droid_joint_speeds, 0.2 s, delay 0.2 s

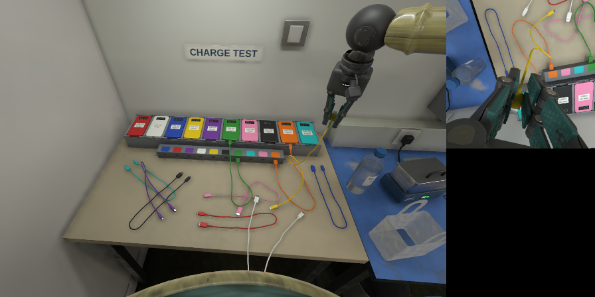R joints 166 64 21 124 -70 -81 84, 559 -422 1126, 5 -6 -100, 70 72 -1, 14. Torso joints 643. Base. Camera 130 -19 1494, 70 -14 -70, -19 -98 0

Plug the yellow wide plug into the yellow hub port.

[-0.38, -0.09, 0.64, -0.24, 0.34, -0.37, -1.03, 1.00, -0.003, 0.000, 0.000, 0.00]
